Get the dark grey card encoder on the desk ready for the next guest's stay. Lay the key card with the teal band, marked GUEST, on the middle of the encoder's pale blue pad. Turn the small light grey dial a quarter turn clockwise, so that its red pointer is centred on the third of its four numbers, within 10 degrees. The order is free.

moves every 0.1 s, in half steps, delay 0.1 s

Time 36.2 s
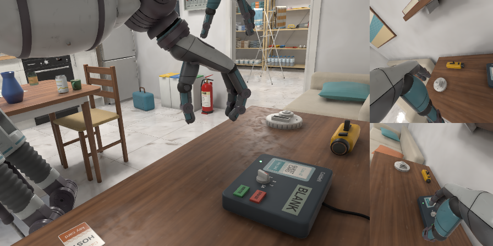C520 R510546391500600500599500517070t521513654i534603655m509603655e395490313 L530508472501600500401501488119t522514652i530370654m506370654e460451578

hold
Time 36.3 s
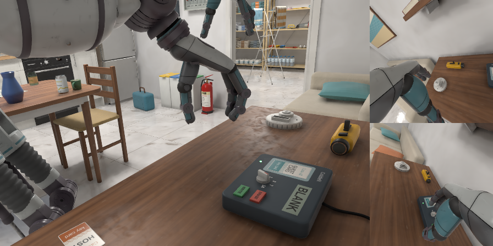C520 R510546391500600500599500517070t521513654i534603655m509603655e395490313 L530508472501600500401501488119t522514652i530370654m506370654e460451578

done
